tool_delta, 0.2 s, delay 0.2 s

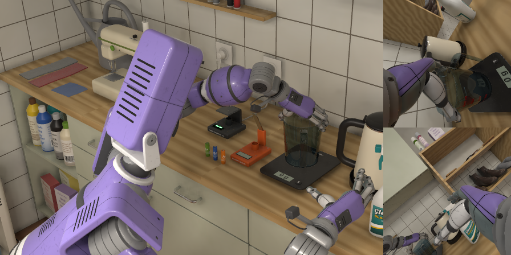R 276 772 1108, 2 6 100, 95 -30 0, 96, tips 15 -12 123, 21 106 124, 4 106 125, -13 107 122. L 284 891 1601, 20 83 52, -90 -6 44, 96, tips 15 19 119, 21 -111 121, 4 -110 122, -12 -107 122. Camera 1060, -3 48 87, 100 6 0

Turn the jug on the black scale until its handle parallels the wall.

R500500500 L503499497481502472500t498496501i500505502m500501500r500504501
